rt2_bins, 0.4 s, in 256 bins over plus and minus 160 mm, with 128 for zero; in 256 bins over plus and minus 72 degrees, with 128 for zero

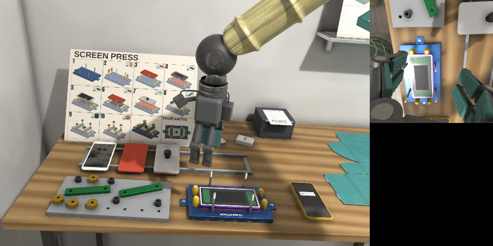R 683 -132 140, -1 0 -100, 67 -74 -1, 86. Base. Camera 172 249 533, 76 -47 -46, -49 -87 7

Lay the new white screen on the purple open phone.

0 178 163 128 128 127 100 60 128 128 128
